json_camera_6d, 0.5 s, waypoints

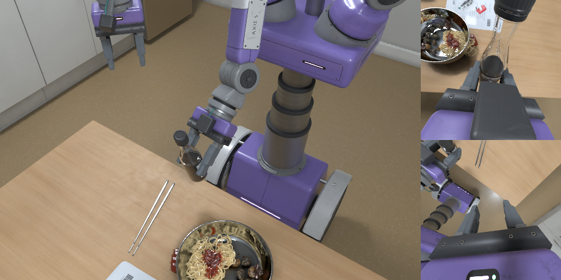R -179 -171 806, 0 71 71, -98 15 -15, 54. L -40 55 847, -46 88 9, -78 -46 42, 46. Camera 772, 0 -71 -71
{"right": {"position": [-0.179, -0.171, 0.806], "rotation": [0.210, 0.692, -0.691, -0.978, 0.151, -0.147], "gripper": 0.054}, "left": {"position": [-0.040, 0.055, 0.847], "rotation": [-0.414, -0.121, -0.902, -0.783, -0.457, 0.421], "gripper": 0.046}}

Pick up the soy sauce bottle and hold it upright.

{"right": {"position": [-0.113, -0.126, 0.773], "rotation": [0.212, 0.692, -0.690, -0.977, 0.152, -0.147], "gripper": 0.054}, "left": {"position": [-0.038, 0.050, 0.844], "rotation": [-0.430, -0.382, -0.818, -0.553, -0.605, 0.573], "gripper": 0.036}}
